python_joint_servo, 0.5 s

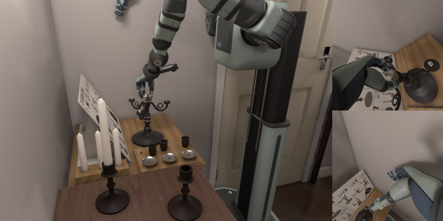R joints 170 -1 14 95 38 -50 67, 517 -205 539, 32 33 -89, 20 -94 -28, 81, tips 13 -10 103, 18 89 104, 3 90 105, -11 90 102. L joints 119 7 41 113 11 13 -49, 432 -41 199, -1 0 -100, -54 84 0, 32, tips 13 -17 105, 20 -62 106, 5 -62 105, -9 -36 48. Torso joints 804. Base. Camera 515 884 515, -16 -91 -38, -98 18 -1
right.servo_j([2.975, -0.025, 0.243, 1.658, 0.664, -0.879, 1.175])
right.gripper.move(0.081)
right.move_thumb(0.013, -0.010, 0.103)
right.move_index(0.018, 0.089, 0.104)
right.move_middle(0.003, 0.090, 0.105)
right.move_ring(-0.011, 0.090, 0.102)
left.servo_j([2.080, 0.125, 0.718, 1.975, 0.197, 0.224, -0.863])
left.gripper.move(0.032)
left.move_thumb(0.013, -0.017, 0.105)
left.move_index(0.020, -0.062, 0.106)
left.move_middle(0.005, -0.062, 0.105)
left.move_ring(-0.009, -0.036, 0.048)
torso.move(0.804)
base.move(0.000, 0.000, 0.000)

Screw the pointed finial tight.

right.servo_j([2.973, -0.026, 0.244, 1.657, 0.664, -0.879, 1.176])
left.servo_j([2.105, -0.178, 0.900, 1.980, 0.889, 0.398, 0.343])
left.gripper.move(0.011)
left.move_thumb(0.012, -0.023, 0.105)
left.move_index(0.020, -0.057, 0.106)
left.move_middle(0.005, -0.056, 0.105)
left.move_ring(-0.009, -0.034, 0.055)
